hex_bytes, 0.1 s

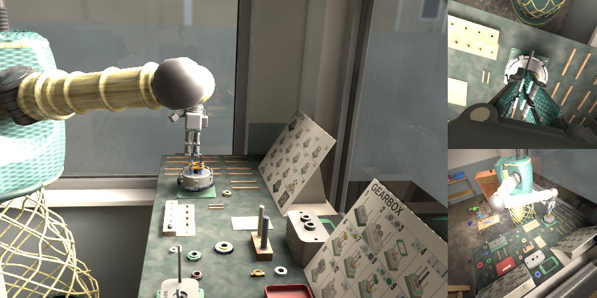R -100 478 1320, -4 100 -2, -8 2 100, 4. Base. Camera 640, 1 33 94, 100 -3 0

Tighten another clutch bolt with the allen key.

8067FA806800800800FFF800800800
